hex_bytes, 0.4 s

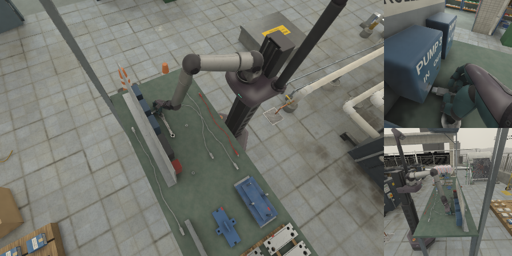R -212 1217 714, -43 88 -21, -48 -2 88, 7, tips 18 31 106, 18 63 107, 6 44 74, -10 40 66, -21 39 59. Base. Camera 1227, 4 90 43, 100 -5 0

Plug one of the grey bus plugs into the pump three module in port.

7E0800845800800800E698017D18217F68488208008008148008008187FF803818800800800
